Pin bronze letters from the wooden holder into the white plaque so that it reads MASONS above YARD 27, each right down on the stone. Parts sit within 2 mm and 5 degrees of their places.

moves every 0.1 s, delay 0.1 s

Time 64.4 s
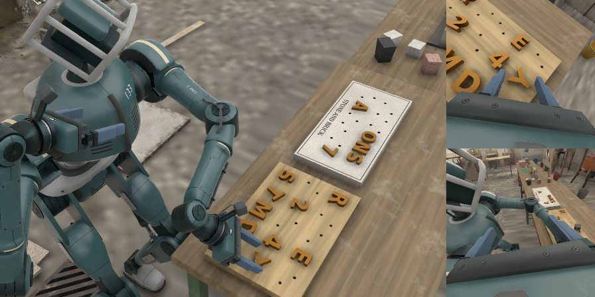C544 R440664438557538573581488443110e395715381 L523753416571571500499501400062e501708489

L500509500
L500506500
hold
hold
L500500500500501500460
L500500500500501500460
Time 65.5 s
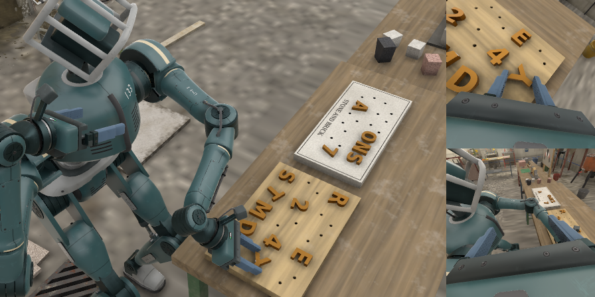C544 R440664438557538573581488443110e395715381 L523756416570571500499501400051e501710489

L500477500
L500476501
L500478501
L500481500
L500488500
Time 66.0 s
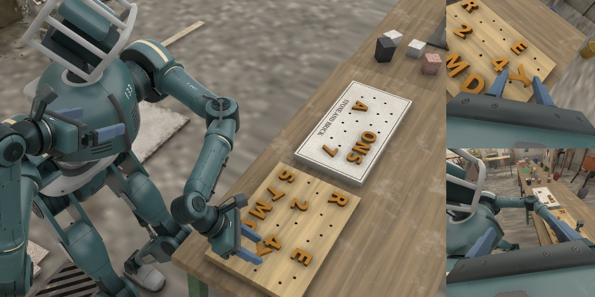C544 R440664438557538573581488443110e395715381 L523745416570571499498501400051e501704489

hold
hold
hold
B500501500
B499504500
B499509500
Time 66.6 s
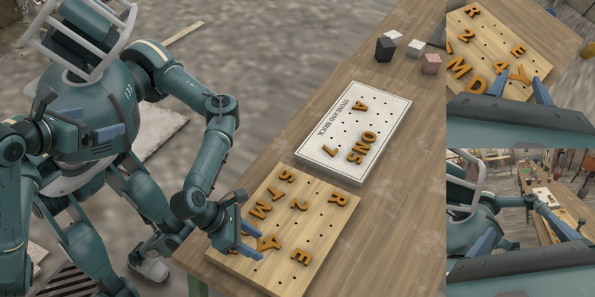C544 R440664438557538573581488443110e395715381 L523742416570571500498501400051e501703489

B499514500
L500500500 B499518500
B499522500
B499526499
B498530499
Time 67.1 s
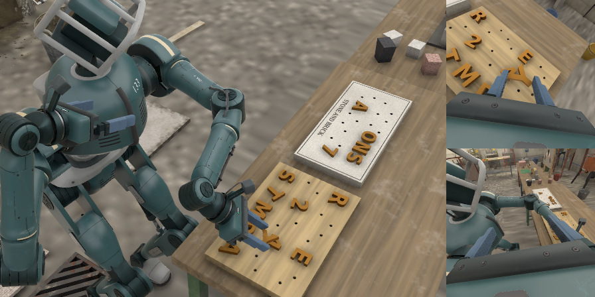C544 R445664445557538573581487443110e400715388 L527742423570571500498501400051e505703495

B498532500
B498535500
B498536500
B497537500
B497538500
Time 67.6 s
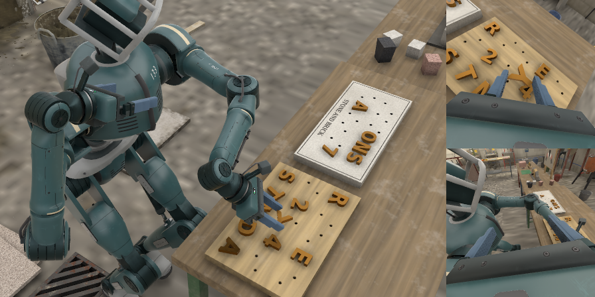C544 R455664461557538573581488443110e409715402 L538743438570571499498501400051e515703510

B498538499
B498537500
B498536500
B498535500
B498532499
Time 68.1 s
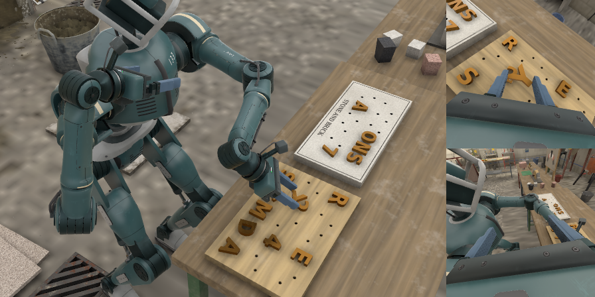C544 R466664477557538573581488443110e420715419 L549742455570571499498501400051e526703527

B498529500
B498526500
B499523500
B499519500
B499514500
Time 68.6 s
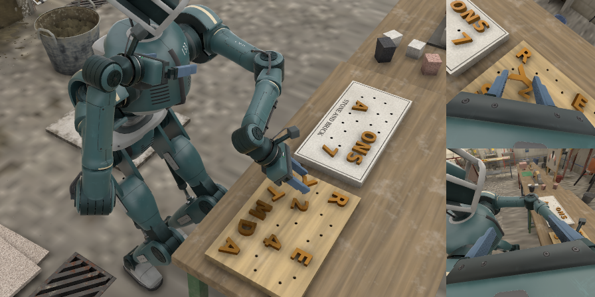C544 R474664489557538573581487443110e429715432 L557742467570571499498501400051e534703539

B499510500
hold
hold
hold
hold
